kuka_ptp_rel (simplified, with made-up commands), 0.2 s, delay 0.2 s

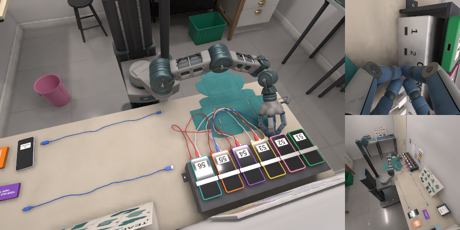R joints -26 -53 65 52 62 31 76, 566 537 862, 77 -1 -64, 44 -71 54, 11, tips 0 -15 157, 15 0 158, 0 14 158, -15 0 158. Torso joints 520. Base. Camera 779 -63 1668, -48 17 -86, 29 96 2

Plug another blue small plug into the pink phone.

PTP_REL {A1 1.70, A2 -3.29, A3 -2.58, A4 2.29, A5 0.80, A6 0.48, A7 -0.07}
GRIP(19.5)
SET_middle({middle_x 0.0, middle_y 1.1, middle_z 0.1})
